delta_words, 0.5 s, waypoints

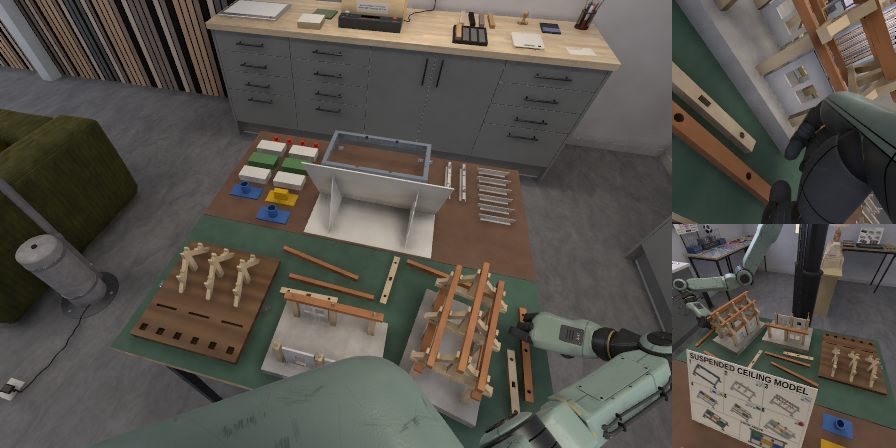R 484 806 307, 9 92 37, -93 -6 36, 16, tips 22 32 128, 23 81 130, 8 53 90, -13 49 80. Base. Head 72 50. Camera 837, 0 76 65, 100 0 0

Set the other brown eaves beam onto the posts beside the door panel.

R right 3 up 2 away 15 tipaway 1 ccw 7 tipright 2 open 1t500500500i500500500m500500500r500500500 B500500500 E499500
